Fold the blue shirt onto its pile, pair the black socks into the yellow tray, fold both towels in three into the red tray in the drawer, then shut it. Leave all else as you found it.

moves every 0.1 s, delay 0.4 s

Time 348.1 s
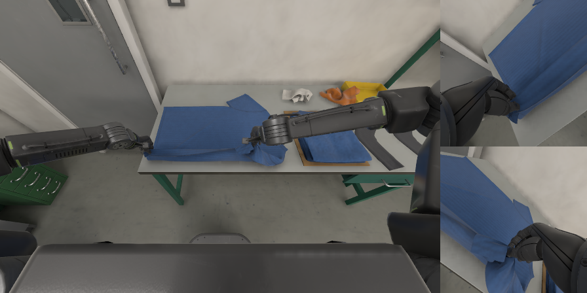C555 R536618337500600496500504600000t514542604i519554605m504551606r489546602l477547592e601539295 L423637339500598481500481402000t513458603i517446605m503449606r490453603l477452592e381553273 E500554

R500513531 L501503513495500500500
R501515530499500500500 L501504513495500500500
R501516529499500500500 L501505513495500500500
R501517528499500500500e479510513 L500505512496500500500
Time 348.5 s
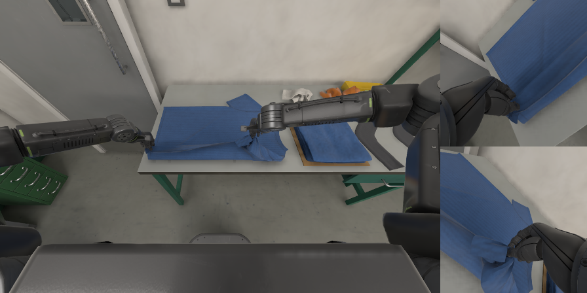C555 R536619348500600493500507600000t514542604i519554605m504551606r489546602l477547592e598541298 L423637344500597475500475403000t513458603i517446605m503449606r490453603l477452592e384552278 E500554

R500517526499500500500e481511511 L500505510496500501500
R500519524498500500500e480514511 L500506509496500501500
R500521522498500500500e479517511 L501507509496500500500
R501523521498500500500 L501508509496500500500
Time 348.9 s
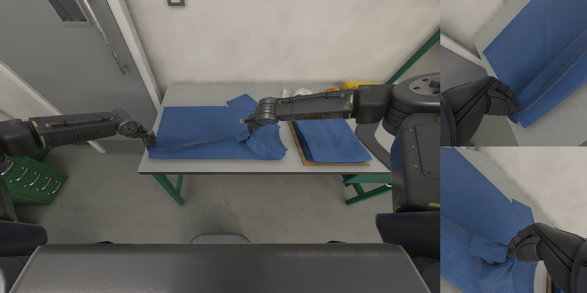C555 R536623358500600491500509600000t514542604i519554605m504551606r489546602l477547592e593544301 L423638348500595470500470405000t513458603i517446605m503450606r490453603l477452592e388553283 E500554

R501524521498500500500 L501509508496500500500
R501527519497501500500 L500510507497500500500
R501528518 L501510506497500500500e514507513
R500525514498500500500 L501509504497500500500
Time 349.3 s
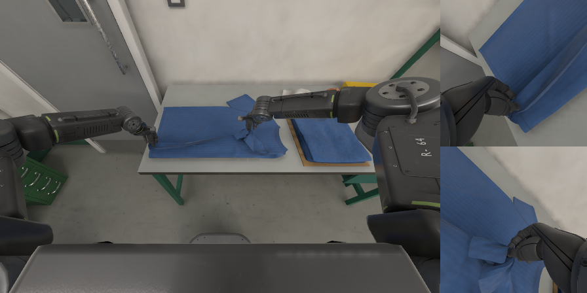C555 R536631367500599488500512599000t514542604i519554605m504551606r489546602l477547592e586549305 L423641352500593464500464407000t513458603i517446605m503450606r490453603l477452592e392555287 E500554

R500519510499500500500 L501507503
R501511505 L501504501
R501505501
hold
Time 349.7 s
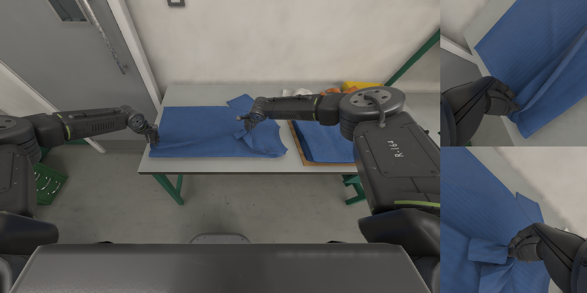C555 R536638374500599485500515599000t514542604i519554605m504550606r489546602l477547592e579555307 L423644355500592461500461408000t513458603i517446605m503450606r490453603l477452592e396557291 E500554

hold
hold
hold
hold
